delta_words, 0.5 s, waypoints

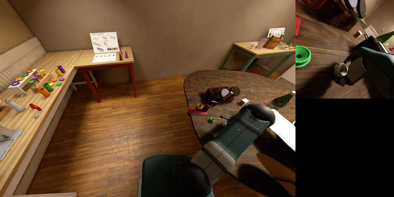R 717 813 426, 5 100 -6, 76 0 65, 35, tips 15 12 124, 15 81 125, 6 44 71. Base. Camera 846, 0 74 68, 100 0 0

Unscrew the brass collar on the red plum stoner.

R left 22 up 69 away 14 open 10t500493500i500508500m500500502 B500500500
